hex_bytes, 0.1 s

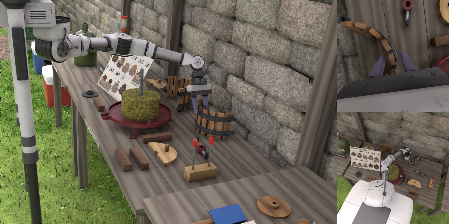R 204 675 1613, 16 92 -35, -90 -1 -44, 44. Base. Camera 794, 3 40 92, 100 -7 0

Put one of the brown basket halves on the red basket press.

800800800800800800F34800800800
